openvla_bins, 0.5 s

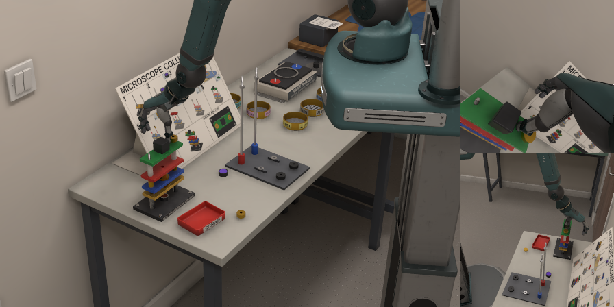R -195 -56 2043, 0 85 53, -78 -33 53, 73, tips 22 5 125, 24 93 126, 7 93 125. Base. Camera 1220, 0 -85 -53

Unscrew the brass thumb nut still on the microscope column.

132 128 127 128 128 128 210 121 127 128 128 128 128 128 128 128 128 128 128
